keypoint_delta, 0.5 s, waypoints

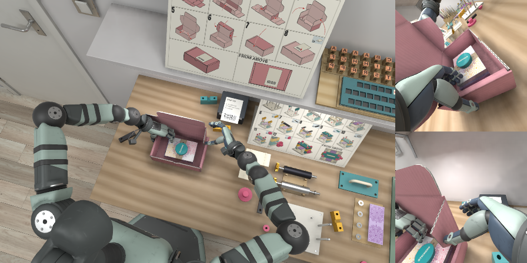R 31 1060 390, -84 49 22, 25 0 97, 68, tips 11 -1 105, 18 80 106, 3 80 105, -11 80 102. L -168 1159 397, 2 99 -14, -100 2 0, 63, tips 13 0 105, 18 -78 105, 3 -74 105, -10 -78 102. Base. Camera 1980, -1 94 35, 100 1 0

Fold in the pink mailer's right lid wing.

R464493524498499495500500504t504497499i500500500m500501500r500500500 L501517503478494493498504495t500499500i500500500m495480501r500500500 B500500500
